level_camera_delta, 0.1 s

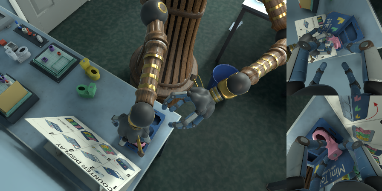R -41 918 307, -18 98 12, -84 -22 50, 91, tips 0 -45 175, 31 1 177, 0 66 184, -31 1 177. L 142 837 351, -79 57 -23, 14 53 84, 86, tips 0 53 179, 53 0 179, 0 -53 179, -53 0 179. Camera 1007, 2 88 47, 100 -2 0

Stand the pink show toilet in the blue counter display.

R500505500500500500500t500500500i468500481m500500500r532500481 L500500500t500501499i500500500m500500500r500500500
